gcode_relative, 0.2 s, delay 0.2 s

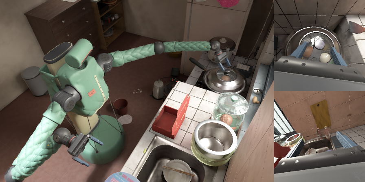R 601 -501 579, 100 3 -7, 3 -100 -8, 110. L 966 779 302, 67 -23 -71, -32 -95 1, 80. Base. Camera 1100 -789 1537, -40 57 -72, 86 51 -7

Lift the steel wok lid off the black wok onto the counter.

T2 G91 G1 X9.3 Y-3.6 Z-11.1
